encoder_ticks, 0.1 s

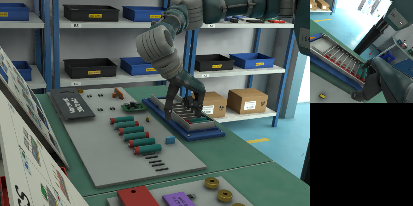R joints 80 16 -91 66 113 -107 -126, 499 -21 51, -2 -1 -100, -100 1 2, 51, tips 15 1 124, 15 92 125, 6 44 74, -10 40 66, -21 39 60. Torso joints 664. Base. Camera 987 770 419, -42 -84 -35, -90 43 7
2963,2229,1012,2804,3330,836,618,51,15,1,124,15,92,125,6,44,74,-10,40,66,-21,39,60,664,0,0,2048

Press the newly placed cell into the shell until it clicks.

2954,2220,1009,2784,3318,840,602,51,15,1,125,15,91,125,6,43,73,-10,40,66,-21,39,60,664,0,0,2048
